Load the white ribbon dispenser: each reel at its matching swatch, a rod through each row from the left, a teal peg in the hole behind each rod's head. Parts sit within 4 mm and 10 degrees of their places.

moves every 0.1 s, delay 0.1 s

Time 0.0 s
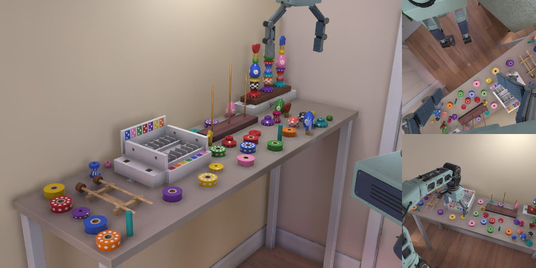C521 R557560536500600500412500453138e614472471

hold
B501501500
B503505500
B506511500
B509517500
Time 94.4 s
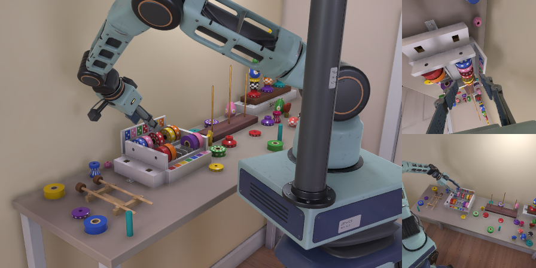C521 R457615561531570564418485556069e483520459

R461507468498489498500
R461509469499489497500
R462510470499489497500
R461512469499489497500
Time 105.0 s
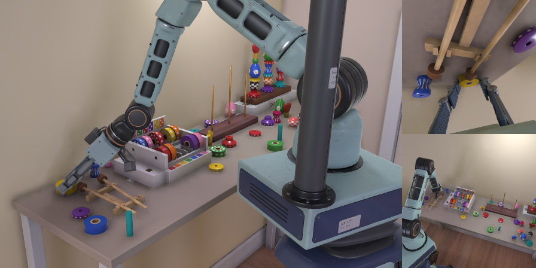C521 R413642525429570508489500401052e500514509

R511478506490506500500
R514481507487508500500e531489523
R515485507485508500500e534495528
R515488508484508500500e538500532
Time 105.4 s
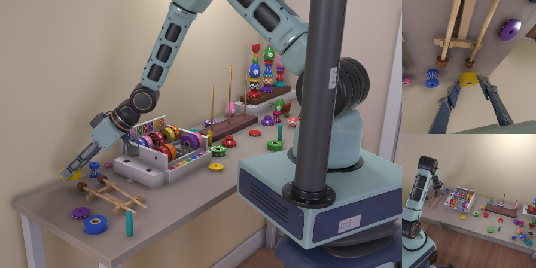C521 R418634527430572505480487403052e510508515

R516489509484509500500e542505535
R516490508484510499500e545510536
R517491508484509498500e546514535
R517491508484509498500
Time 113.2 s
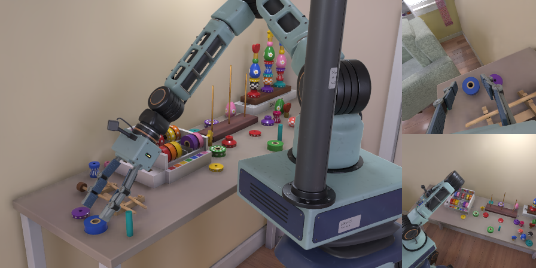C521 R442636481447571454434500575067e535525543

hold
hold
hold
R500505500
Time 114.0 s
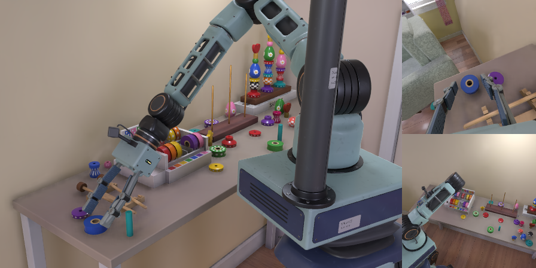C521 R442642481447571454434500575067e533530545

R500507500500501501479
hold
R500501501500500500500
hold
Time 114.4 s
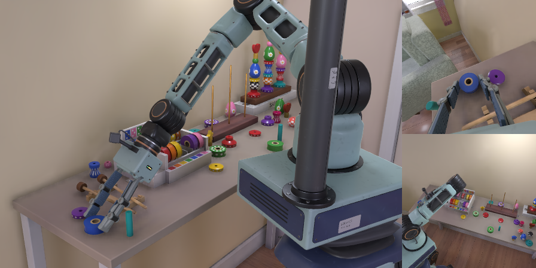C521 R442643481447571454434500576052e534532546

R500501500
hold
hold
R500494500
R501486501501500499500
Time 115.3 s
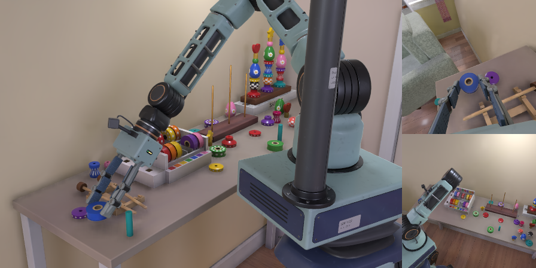C521 R444634485450576458434498575051e534517538

R515481527513500488500e490449447
R516484529514499487500e489459448
R516486531514499487500
R517487532514499487500
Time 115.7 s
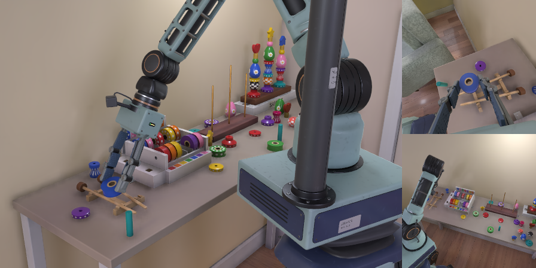C521 R451624498466591476432495573051e530491511

R517488532514499487500
R517490531514499487500
R517491532514499487500
R518492533514499486500
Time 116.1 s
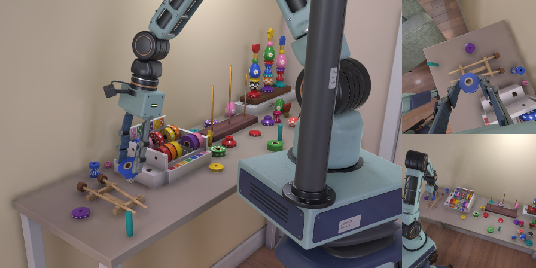C521 R458619511484599495430492571051e527485497

R518493533514499486500
R518494532514499487500
R518494532513499486500
R518494533513499486500
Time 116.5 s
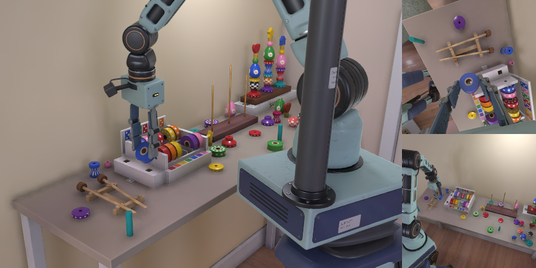C521 R465616524501599512428492569051e523485492

R518495533513499486500
R518495533513499486500e484509499
R518495533513499486500
R518496533513499486500
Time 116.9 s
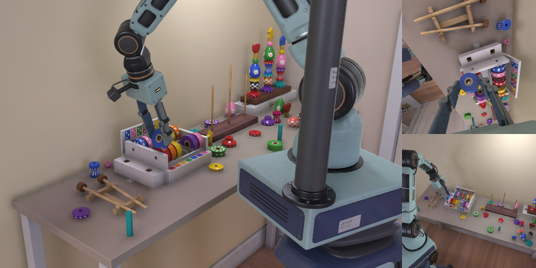C521 R472613538520593531425494566051e517488490

R518498532512499486500
R518500532512499486500
R518505531511499487500
R516510528509499490500
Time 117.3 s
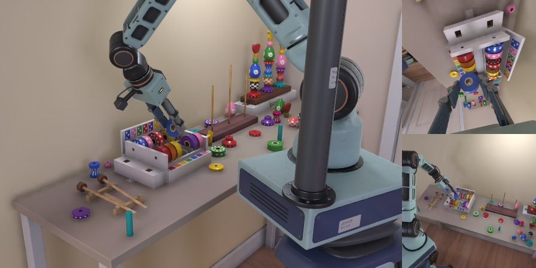C521 R480612553538580547424498565051e508494490

R511519519505499494500
R505526508502499498500
R502523502501500499500
R500514500
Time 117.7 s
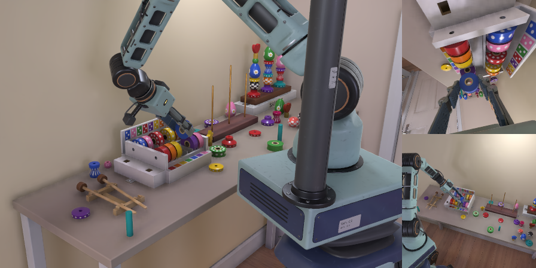C521 R485620562545571554423500564051e500503492

R500507500
R500503500
hold
R500501500
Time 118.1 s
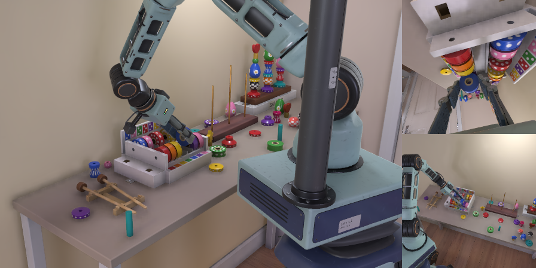C521 R485624562545571554423500564051e498505493

hold
hold
hold
R500503499
R500508499
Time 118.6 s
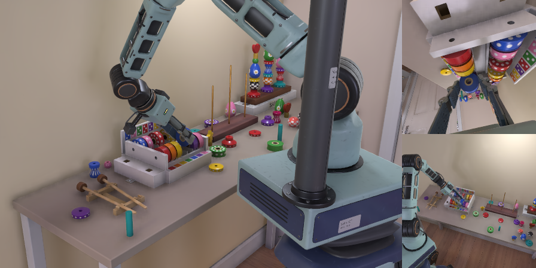C521 R485625562545571554423500564051e497506493

R499513499
R499514500
R500515501
R500508501499499500510e500504505
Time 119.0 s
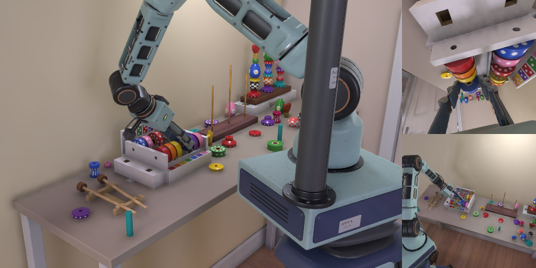C521 R485629561545571554423500564051e495509493

R501503500499500500506
R501501500500500501500
hold
R500498499500500500500
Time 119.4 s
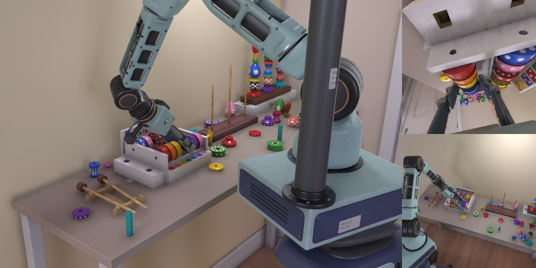C521 R485632561545571554423500564058e495510495

R500492500
R500485501
R504476502
R510473504500501500500
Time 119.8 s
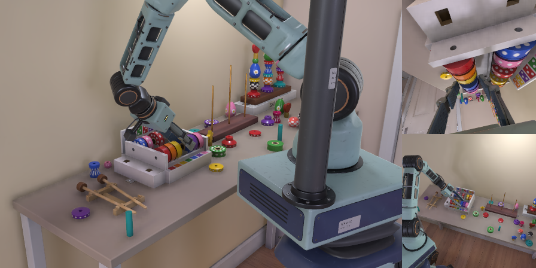C521 R485628562545571554423500564058e497508494

R525479511500503500500
R539489519500505500512
R547499523500506500500
R549504523500506500500
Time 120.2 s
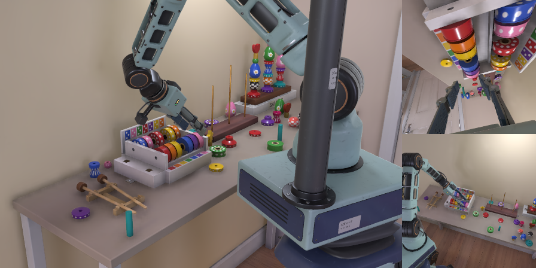C521 R495619567547571553425500567058e504500495

R548506522500506500500e512499519
R548507523500506500500
R548509523500506500500
R549509522500506500500
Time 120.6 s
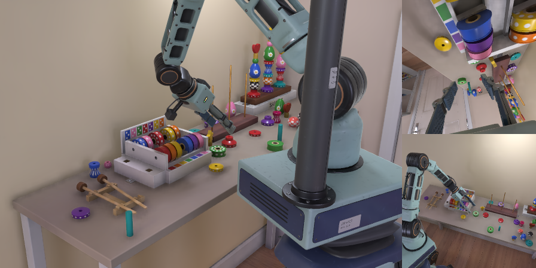C521 R516622577551571548432500573070e509500503

R548508522500506500500
R548508522500506500500
R548510523500506500500
R546513522501506500500
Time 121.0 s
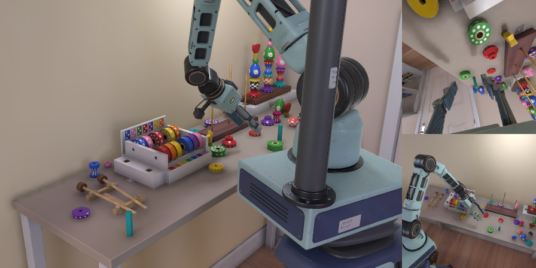C521 R540626589556572542440500580070e514504514

R540517519501505499500e508516524
R533519516500504499500e506518523
R520516509500502500500e501515515
R508511504
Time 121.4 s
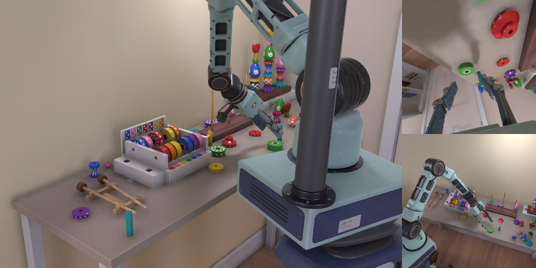C521 R557634597560571537447500584070e516511524

R502506501
R500504500
hold
R500500500
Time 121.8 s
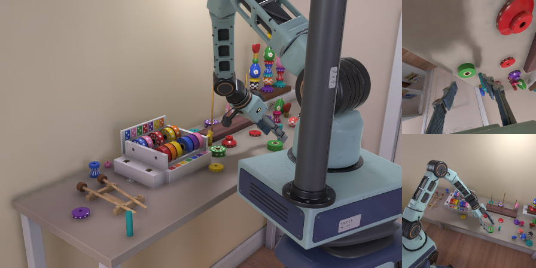C521 R558637598559571538446500584070e515513524

hold
hold
hold
R500505500
R500510500
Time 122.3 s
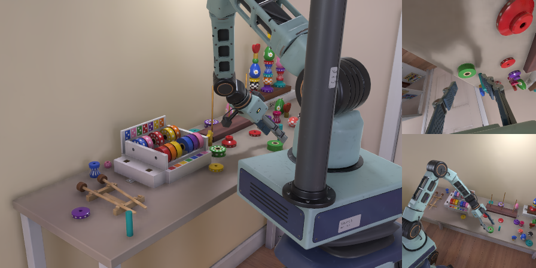C521 R558637598559571538446500584070e515513524

R500514500
R500514500
R500511500
R500507500500500500477
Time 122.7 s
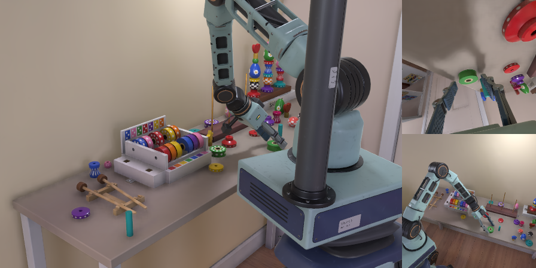C521 R558642598559571538446500584070e513517526

R500503500
R500502500
hold
hold
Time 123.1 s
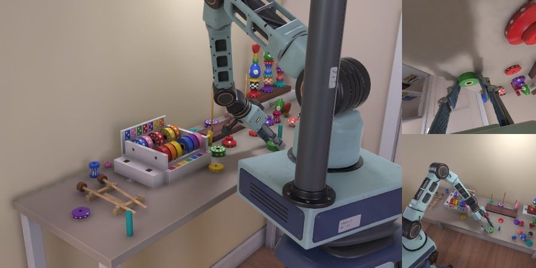C521 R558644598559571538446500584053e512519527

hold
hold
R499494500
R498486499499500501500
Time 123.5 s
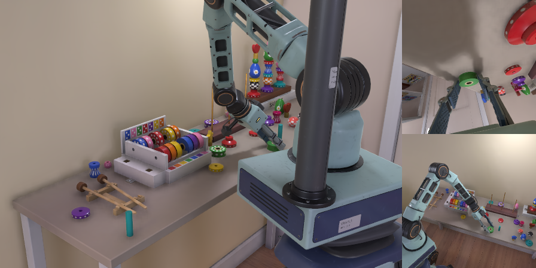C521 R558643598559571538446500584052e512518526

R492477496496500503500
R484471493493500506500
R479472491489500509500
R476476489487499511500
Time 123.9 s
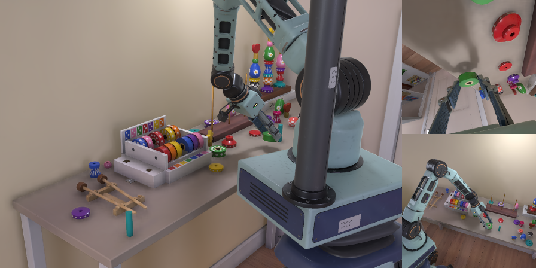C521 R553633596555577533446503584052e519508524

R474479489486499512500
R473481488486499512500
R472483489486498513500
R472484488486498513500
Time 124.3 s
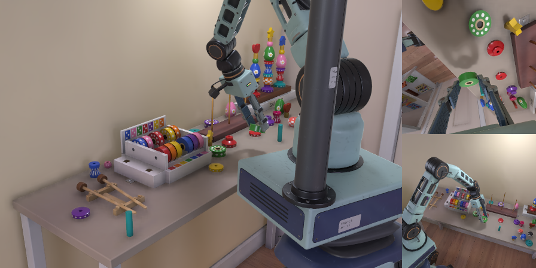C521 R541624590540590517443510581052e535498523

R471484487487498513500e526495502
R471484488487498514500
R472485488487498514500
R472486488487498514500
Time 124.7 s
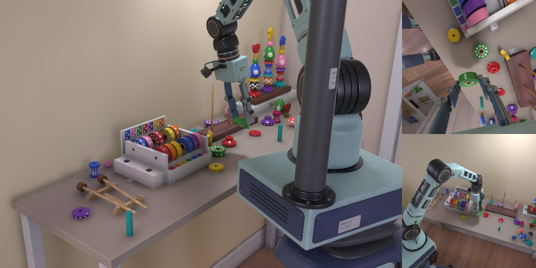C521 R529617585521598499438514577052e546495523

R471486487488498514500
R471486487488498514500
R471488487488498514500
R471489487489498515500
